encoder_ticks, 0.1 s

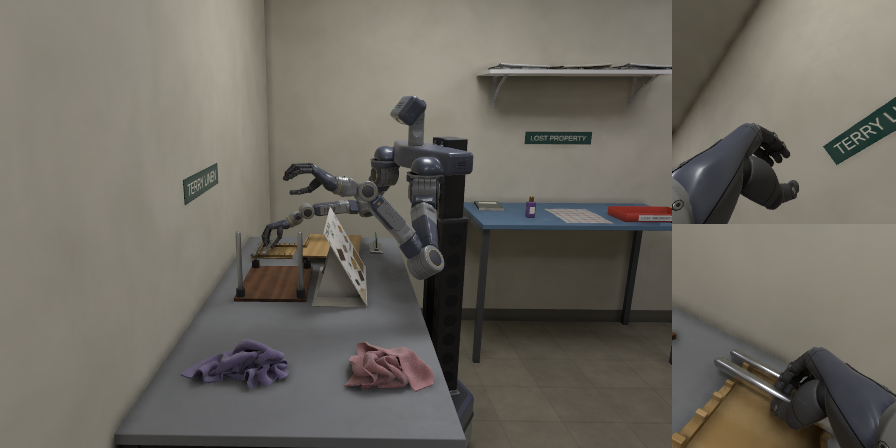R joints 84 51 -88 82 50 -27 17, 572 -414 841, 39 16 -91, 91 -25 34, 13, tips 16 29 124, 21 57 126, 4 56 125, -12 55 122, -28 54 109. L joints 66 53 -47 112 38 -33 14, 579 318 1245, 92 -8 -38, -37 3 -93, 34, tips 15 -22 124, 21 -71 126, 4 -71 125, -12 -72 122, -27 -74 109. Torso joints 565. Base. Camera 821 1857 1508, -24 -94 -24, -97 24 0
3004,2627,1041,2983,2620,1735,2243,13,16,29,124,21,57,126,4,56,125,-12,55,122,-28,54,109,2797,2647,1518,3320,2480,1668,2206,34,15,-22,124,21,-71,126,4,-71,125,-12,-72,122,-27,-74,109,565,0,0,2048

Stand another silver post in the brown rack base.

3004,2648,1065,3017,2621,1692,2264,0,16,47,118,20,47,122,4,53,124,-12,53,121,-27,53,109,2797,2647,1518,3320,2480,1668,2206,34,15,-22,125,21,-71,126,4,-72,125,-12,-72,122,-27,-74,109,565,0,0,2048
